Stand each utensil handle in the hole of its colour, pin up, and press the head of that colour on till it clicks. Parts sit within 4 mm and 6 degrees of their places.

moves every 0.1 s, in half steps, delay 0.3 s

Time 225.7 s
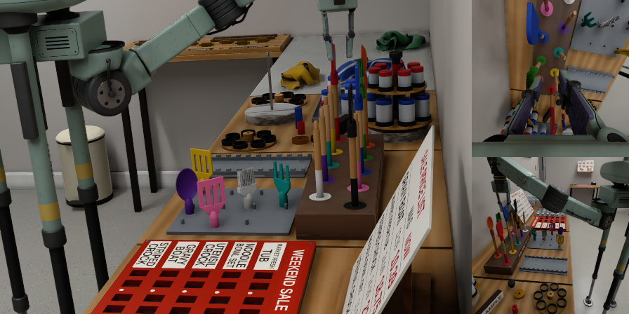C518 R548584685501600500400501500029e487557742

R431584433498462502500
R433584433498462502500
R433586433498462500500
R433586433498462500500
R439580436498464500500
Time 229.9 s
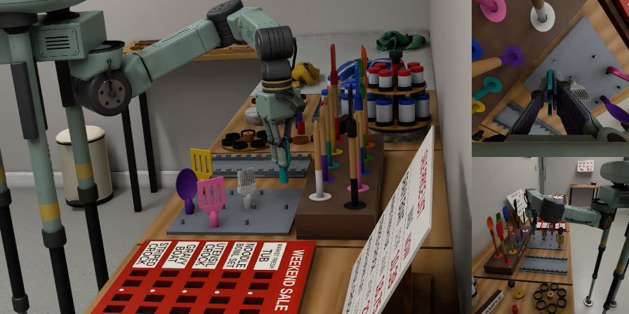C518 R516623656500600500411500455005e490565743

R557410558502546502500
R559414560502546500500
R561416562502544500500
R554432556502538500500
R546454545502530500500
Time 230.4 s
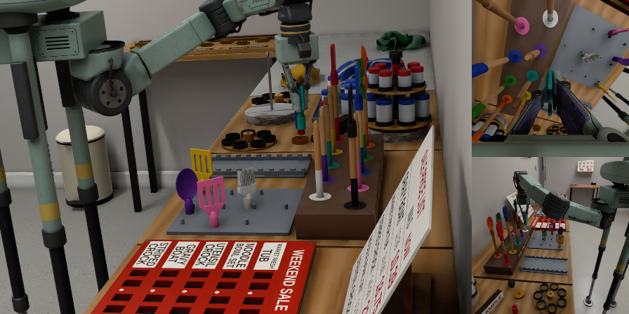C518 R530598669499600500400499493005e487561745

R532482530500520498500
R517504517500510498500
R509512507
hold
hold
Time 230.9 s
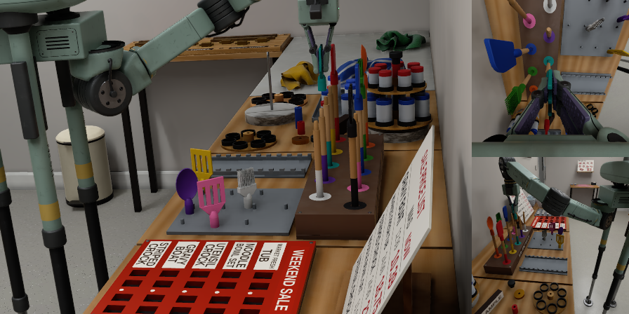C518 R541586680500600500402500520005e487559744

hold
hold
R500504500
R500508500
R500512500
R500512500
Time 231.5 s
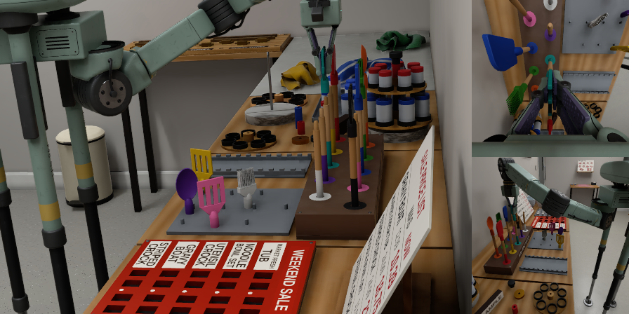C518 R542587681500600500402500521005e487560744

R500512500
R500512500
R500512500
R500512500
R500512498
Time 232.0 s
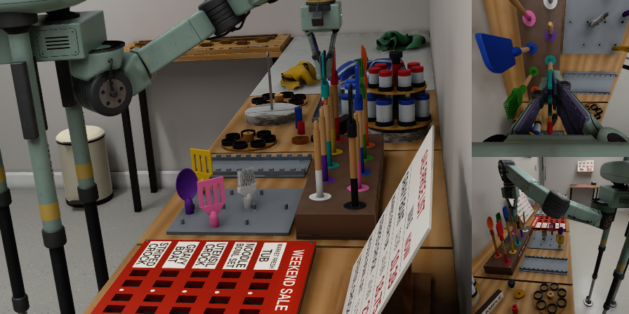C518 R542590681500600500402500521005e487561745

R500514500
R500516500
R500516500
R500516500
R500520500
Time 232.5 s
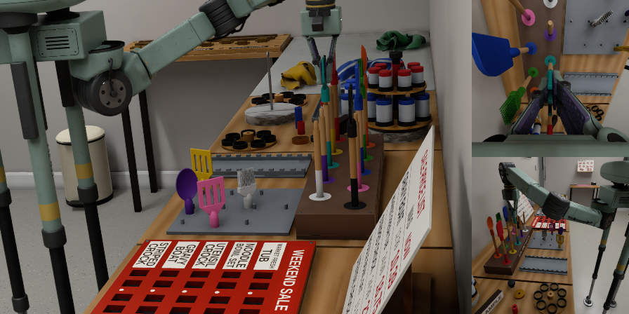C518 R542593681500600500402500521005e487562746

R502522500
R502522502
R502526502
R502502500
hold
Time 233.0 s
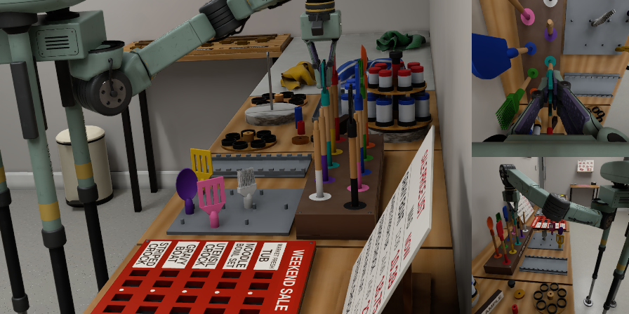C518 R542594680500600500402501521005e487563746

hold
hold
hold
hold
R500502500500500502517
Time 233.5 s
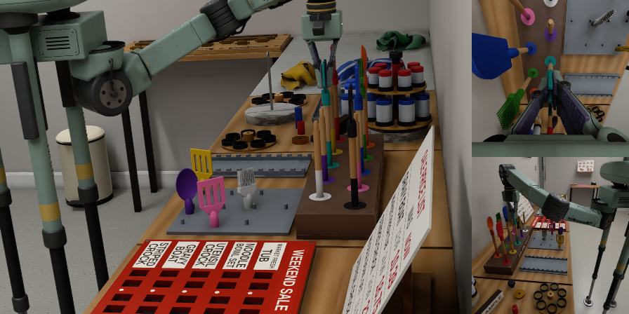C518 R542594680500600500402500521005e487563746

hold
hold
hold
hold
hold
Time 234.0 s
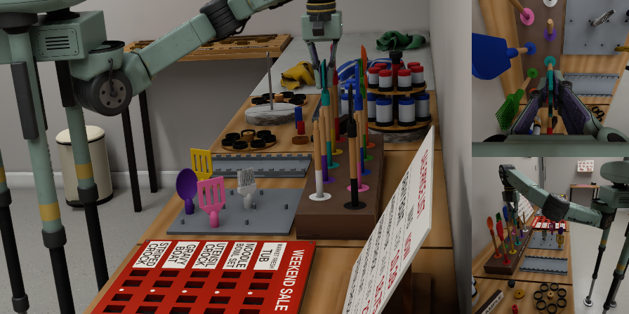C518 R542595680499600500402499521016e487563746

R500494502
R500482502
R500462500
R502436498
R498418500
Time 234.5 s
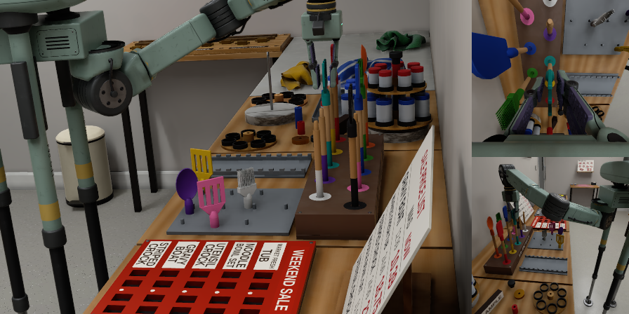C518 R542593681499600500402499521023e487563746

R490418501500504500500
R470440504500510500500
R439474511500520500500
R412506509500526500500
R403534493500530500500
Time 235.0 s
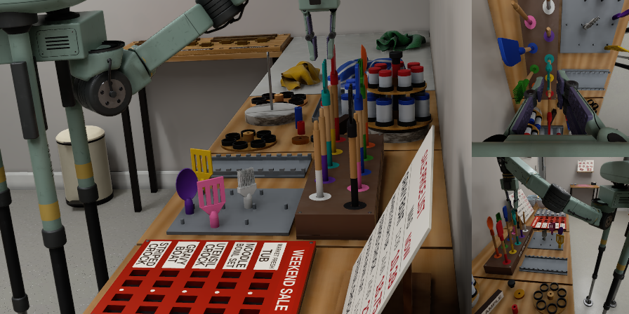C518 R539576681499600500403499524023e485554741

R405554469500532500500
R414564446500532502500
R419568434500532502494
R422568428500532502500
R424568424500534502500
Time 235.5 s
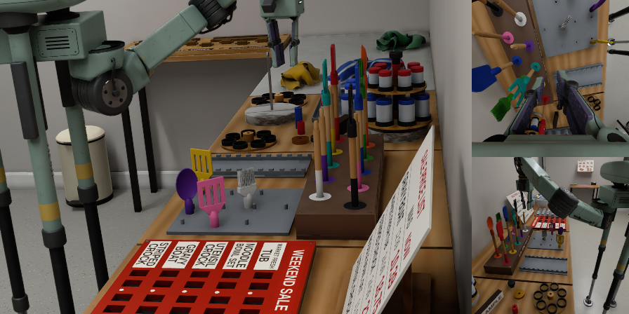C518 R517584677501600500412500548023e481559752

R430568423498534502500
R430570419498534502500
R432568419498534502500
R436566419500532502500
R436566419500532502500
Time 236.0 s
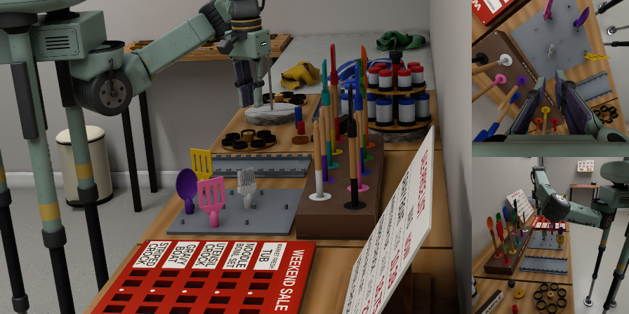C518 R498601658500600500430500571017e489565745

R438566420498532502500
R442562424498530500500
R453550437498526500500
R467534456498516500500
R482520475498510500500
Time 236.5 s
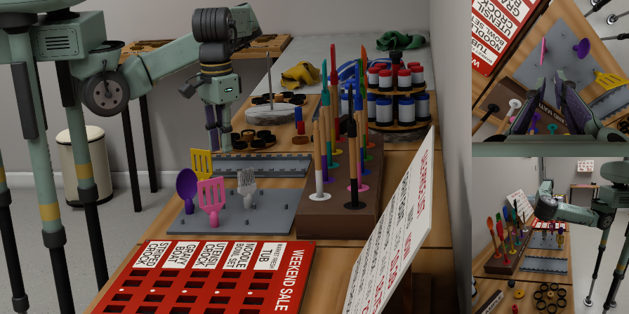C518 R481618638499600501453499588017e498570726

R491508491
R498502496
hold
hold
R500508500
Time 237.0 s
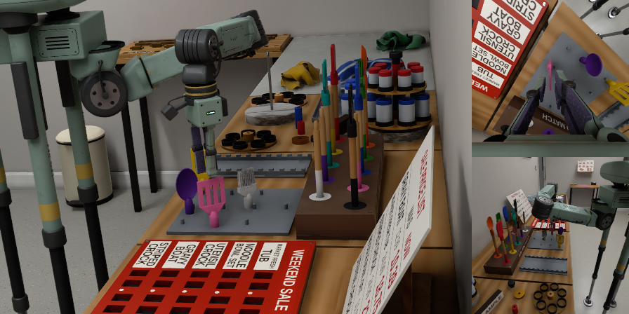C518 R476623632500600500461499592017e500571719

R500522500
R500542502500498500500
R500558502
R500568500
R500568500
R500552500
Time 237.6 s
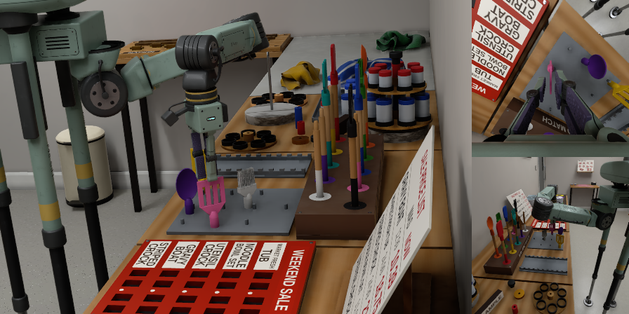C518 R476629632500600500460500592017e500575719

R500532500
R500514500
hold
R500500500
R500500500500500500483
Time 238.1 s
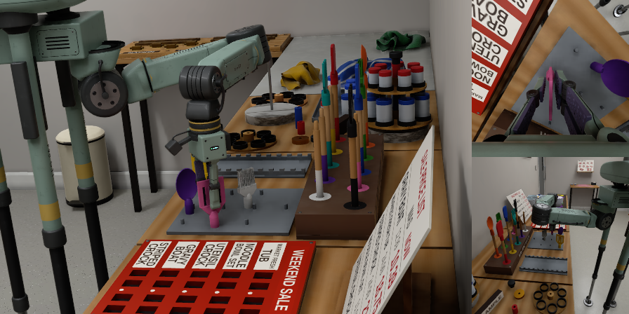C518 R476642632499600500460499592017e502580719

hold
hold
hold
hold
hold
hold
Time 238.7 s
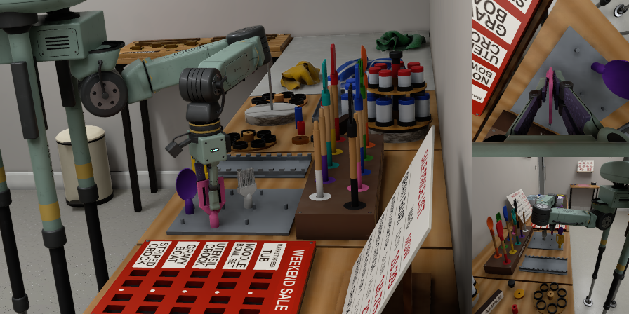C518 R476642632499600500460500592005e502580719

hold
hold
hold
R500486500
R502468500500498500500
R510440501500490500500
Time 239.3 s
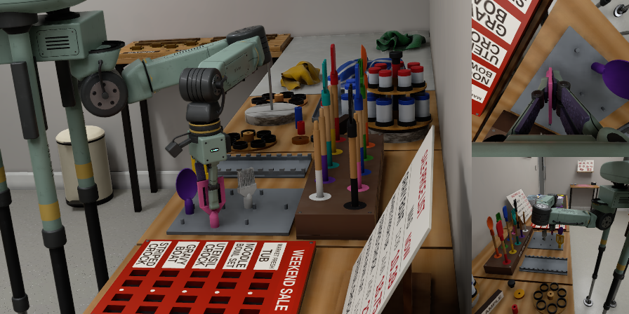C518 R476642632499600500460500592004e502580719

R521418506500480500500
R545404511500472500500
R567404517500468500500
R586412520500466502500
R594420523500464500500
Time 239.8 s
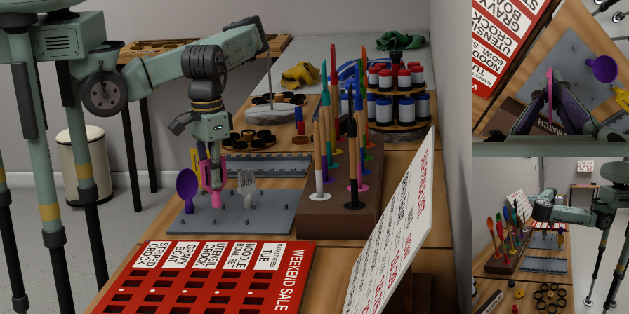C518 R481626633500600500449500586004e499572722

R600428522500466500500
R602432524502466498500
R606436524502464498500
R606440524500464498500
R610440522500464498500
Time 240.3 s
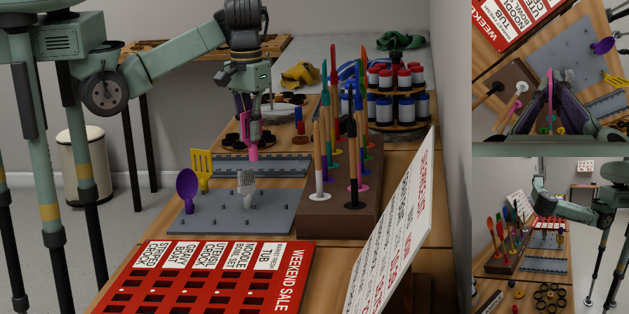C518 R505605638498600500425499566004e495564726

R610442520502466498500
R612446516502466498500
R615450509500466498500
R608466500500468498500
R593484489502474498500
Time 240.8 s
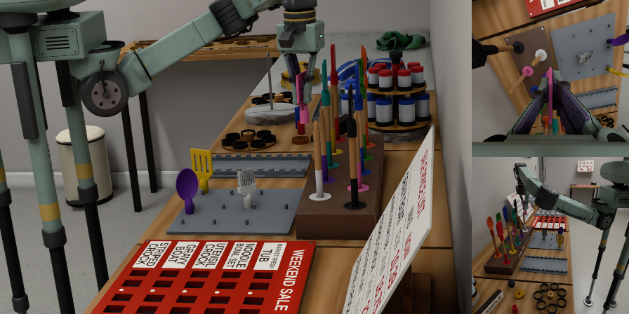C518 R533590643498600500408499540004e494558719

R563502489502482496500
R535516491502490496500
R516516497
hold
R500500498500500500500
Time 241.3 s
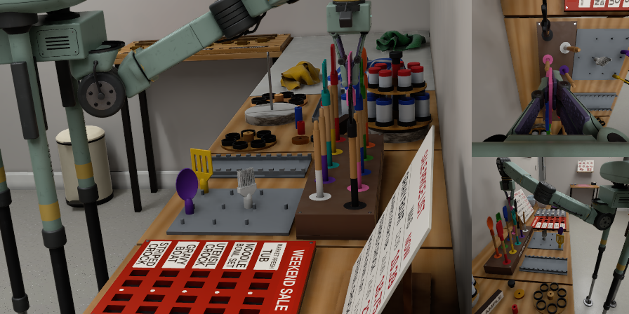C518 R553586642499600500402499521004e495557704

hold
R500500500
R500506498
R498510496
R498512498
R498510498
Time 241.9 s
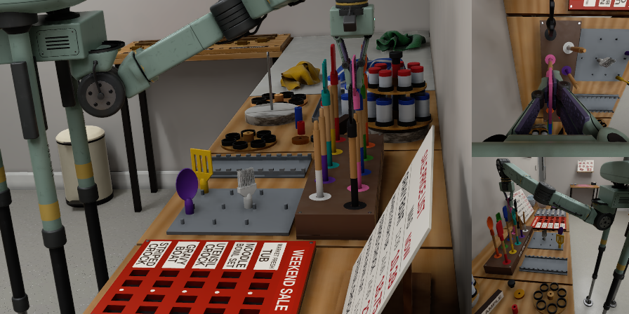C518 R553587641499600500402499520004e496558703

R500512500
R500512500
R500512500
R498512500
R500512500
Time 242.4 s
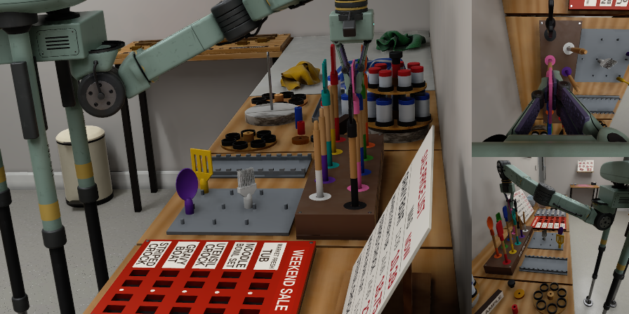C518 R553590641499600500402499520004e496559705

R500514500
R502516500
R500514500
R500516500
R502520500
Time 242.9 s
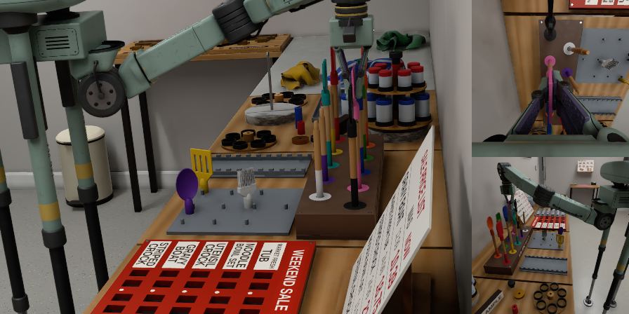C518 R553593641499600500402499521004e497560706

R502522500
R502522500
R502526500
R502502500
R504502500
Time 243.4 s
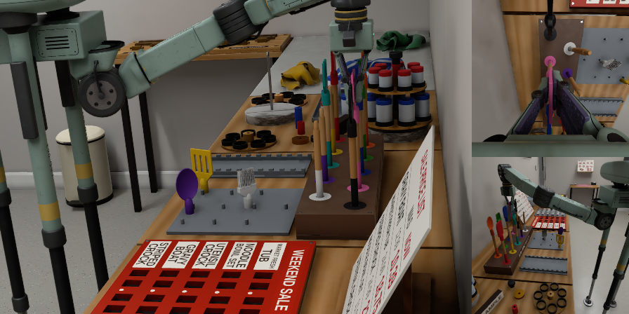C518 R552594641500600500402500520004e497561707

hold
hold
hold
hold
R500502500500500500516
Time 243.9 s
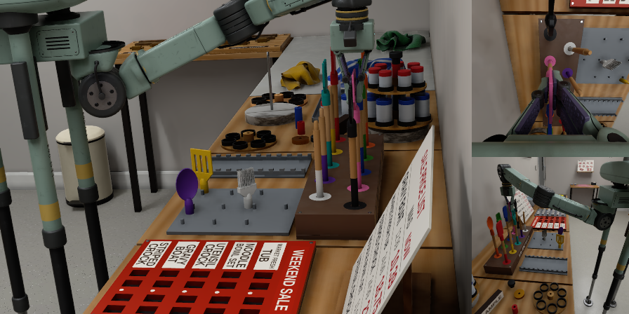C518 R553594641499600500402499521004e497561706

hold
hold
hold
hold
hold
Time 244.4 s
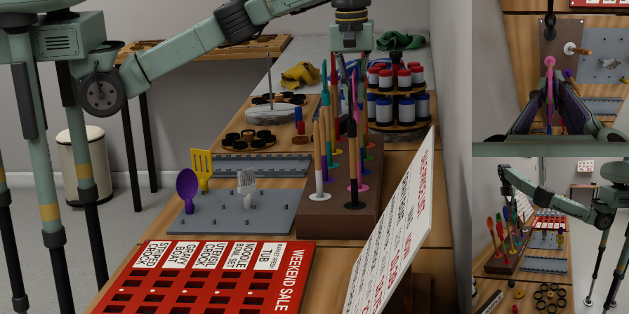C518 R553595641499600500402499521017e497561707

R500498500
R500486500
R500466500
R500434498
R498412500
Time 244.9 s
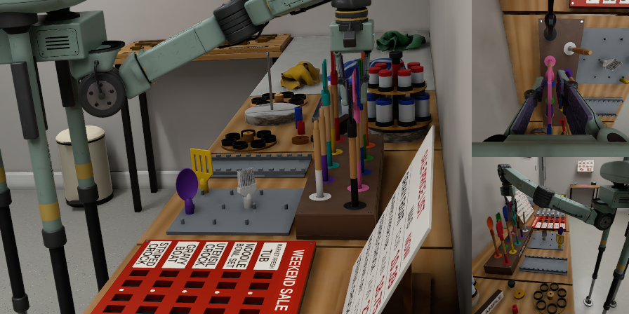C518 R553594641499600500402499521022e497560706

R490410501500494500500
R476426504500486500500
R447464510500476500500
R417500518500468500500
R398534532500460500500
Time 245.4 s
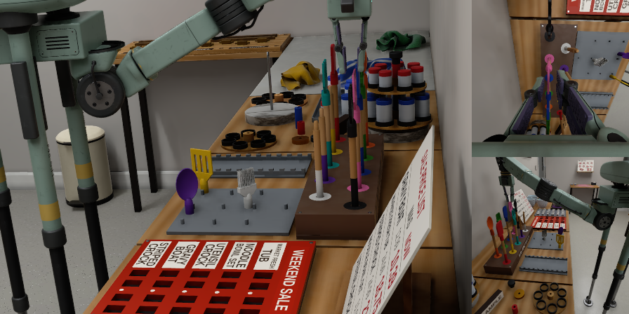C518 R551574641499600499401499516022e493552699

R393554542500456502495
R397568550500454502500
R404576555500454502500
R406580557500454504500e478534602
R406582559500454504500e477542598
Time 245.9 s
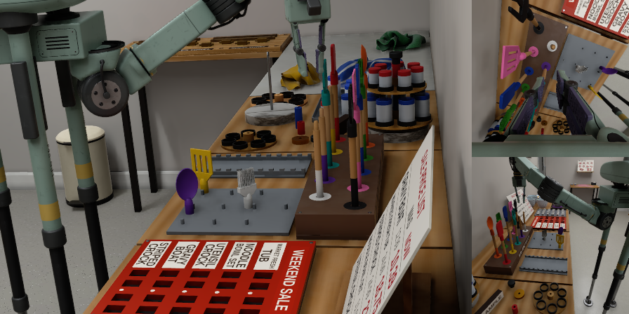C518 R530580648500600500401500486021e490550721

R412580559500454502500
R414580561500454502500
R411584563500454502500e450524584
R412582561498454502500e462552579
R420578556498456502500e463552571
